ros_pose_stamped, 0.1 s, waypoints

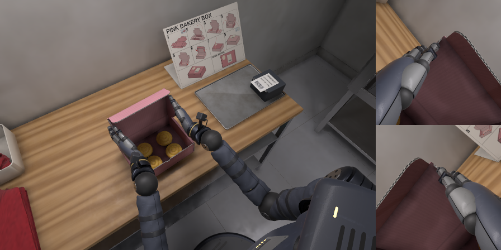R 639 -123 1004, 70 70 -13, 69 -71 -13, 30, tips 58 103 74, 27 144 97, 4 153 102, -18 145 96, -40 123 84. L 649 -34 1005, 55 -83 -13, -82 -56 13, 30, tips 56 -103 75, 27 -144 95, 4 -153 102, -18 -145 97, -40 -124 84. Base. Camera 196 128 1728, 40 -36 -84, -67 -74 0
right_pose: {position: {x: 0.6392, y: -0.1233, z: 1.0045}, orientation: {x: -0.711, y: -0.240, z: -0.592, w: 0.293}}
right_gripper: {position: 0.0303}
right_thumb: {thumb_x: 0.0576, thumb_y: 0.1033, thumb_z: 0.0740}
right_index: {index_x: 0.0265, index_y: 0.1438, index_z: 0.0965}
right_middle: {middle_x: 0.0044, middle_y: 0.1533, middle_z: 0.1024}
right_ring: {ring_x: -0.0177, ring_y: 0.1452, ring_z: 0.0964}
right_little: {little_x: -0.0403, little_y: 0.1235, little_z: 0.0842}
left_pose: {position: {x: 0.6490, y: -0.0339, z: 1.0050}, orientation: {x: 0.684, y: -0.311, z: 0.560, w: 0.349}}
left_gripper: {position: 0.0302}
left_thumb: {thumb_x: 0.0565, thumb_y: -0.1034, thumb_z: 0.0748}
left_index: {index_x: 0.0265, index_y: -0.1444, index_z: 0.0954}
left_middle: {middle_x: 0.0042, middle_y: -0.1528, middle_z: 0.1017}
left_ring: {ring_x: -0.0180, ring_y: -0.1454, ring_z: 0.0969}
left_little: {little_x: -0.0405, little_y: -0.1242, little_z: 0.0836}
base: {forward: 0.0000, left: 0.0000, turn_left: 0.000}

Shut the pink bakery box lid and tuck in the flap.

right_pose: {position: {x: 0.6398, y: -0.1182, z: 1.0048}, orientation: {x: -0.703, y: -0.236, z: -0.595, w: 0.311}}
right_gripper: {position: 0.0302}
right_thumb: {thumb_x: 0.0545, thumb_y: 0.1036, thumb_z: 0.0755}
right_index: {index_x: 0.0265, index_y: 0.1436, index_z: 0.0968}
right_middle: {middle_x: 0.0042, middle_y: 0.1529, middle_z: 0.1024}
right_ring: {ring_x: -0.0176, ring_y: 0.1447, ring_z: 0.0970}
right_little: {little_x: -0.0395, little_y: 0.1224, little_z: 0.0855}
left_pose: {position: {x: 0.6469, y: -0.0404, z: 1.0062}, orientation: {x: 0.676, y: -0.305, z: 0.564, w: 0.363}}
left_gripper: {position: 0.0291}
left_thumb: {thumb_x: 0.0548, thumb_y: -0.1043, thumb_z: 0.0749}
left_index: {index_x: 0.0265, index_y: -0.1414, index_z: 0.0994}
left_middle: {middle_x: 0.0042, middle_y: -0.1538, middle_z: 0.1018}
left_ring: {ring_x: -0.0180, ring_y: -0.1434, ring_z: 0.0989}
left_little: {little_x: -0.0394, little_y: -0.1217, little_z: 0.0860}
base: {forward: 0.0001, left: 0.0000, turn_left: 0.000}
